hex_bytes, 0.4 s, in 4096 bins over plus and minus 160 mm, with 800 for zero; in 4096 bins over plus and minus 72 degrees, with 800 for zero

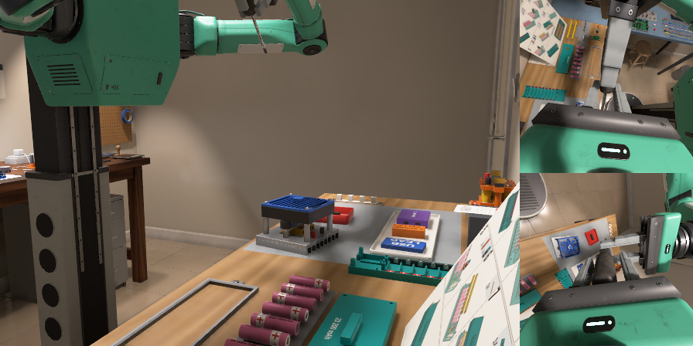R -24 -215 926, 30 71 64, 31 -71 64, 50. L -16 -194 951, -32 70 -64, -90 -1 44, 26. Base. Camera 309, 0 15 99, 100 1 0

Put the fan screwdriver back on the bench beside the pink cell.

8028046C78008008008C9800800800800800800FFF800800800
